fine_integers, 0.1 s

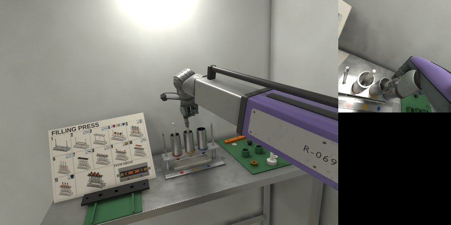R 749 194 1073, 0 0 -100, 97 -26 0, 0, tips 17 41 122, 17 62 122, 7 32 70, -8 29 64, -17 31 57. Base. Camera 8 356 1366, 95 -12 -29, -16 -98 -14
74861,19429,107280,-24875,-19128,48,0,1685,4127,12154,1654,6234,12231,674,3249,7026,-775,2862,6415,-1705,3113,5655,0,0,0

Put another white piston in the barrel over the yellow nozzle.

74900,19392,106574,-24874,-19122,26,0,1837,5732,11450,1884,4533,11707,670,3217,7037,-802,2916,6342,-1646,3114,5777,-5,-9,0
